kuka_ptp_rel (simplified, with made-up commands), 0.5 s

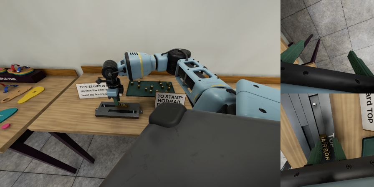R joints 119 53 -97 102 -90 85 12, 512 -292 53, 1 0 -100, 59 -80 0, 27. L joints 149 55 -87 106 -63 112 -122, 419 285 313, 0 0 -100, 0 100 0, 110. Torso joints 408. Base. Head -52 41. Camera 164 -66 461, 46 -59 -66, -79 -61 0

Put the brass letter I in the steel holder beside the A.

R: PTP_REL {A1 0.39, A2 14.92, A3 1.08, A4 -1.06, A5 0.22, A6 1.79, A7 -36.85}
L: PTP_REL {A1 -0.61, A2 0.23, A3 -0.31, A4 0.29, A5 -0.33, A6 -0.45, A7 -0.17}
SET_torso({t1 3.4})
